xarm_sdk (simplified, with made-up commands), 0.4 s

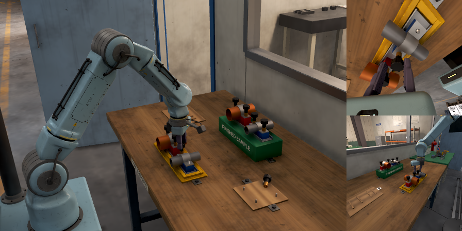R 531 129 91, 0 0 -100, -65 -76 0, 37. Base. Camera 99 -1048 774, 30 86 -41, 93 -35 -6
arm.set_servo_cartesian([531.3, 129.4, 91.0, 179.8, -0.2, -40.7])
arm.set_gripper_position(441)
base.move(0.0, 0.0, 0.0)

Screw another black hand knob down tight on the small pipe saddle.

arm.set_servo_cartesian([527.7, 138.8, 91.0, 180.0, -0.1, -83.3])
arm.set_gripper_position(179)
